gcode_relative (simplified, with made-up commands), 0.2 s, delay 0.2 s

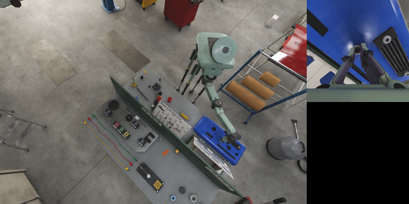R 923 120 100, 1 0 -100, -16 99 0, 14. Base. Camera 1151 -682 1581, -39 3 -92, -5 100 5

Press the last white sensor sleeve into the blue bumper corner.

G91 G1 X-2.5 Y0.1 Z3.4
